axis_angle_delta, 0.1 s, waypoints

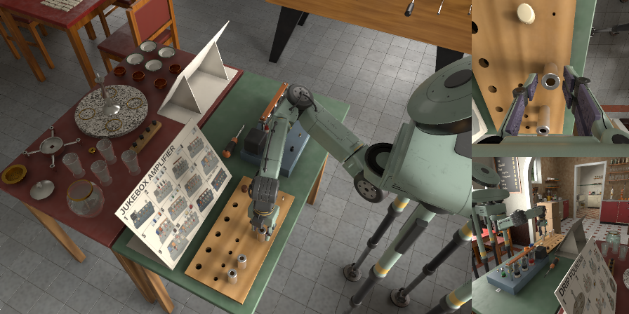R 503 256 65, 0 0 -100, -100 0 0, 41. Base. Camera 303 780 1189, 29 -53 -79, -89 -46 -2

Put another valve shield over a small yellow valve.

position: 0.0 0.0 -1.3; rotation: 0.71 -0.59 -0.38 0.2; gripper: 1.4
base: 0.0 0.0 0.0
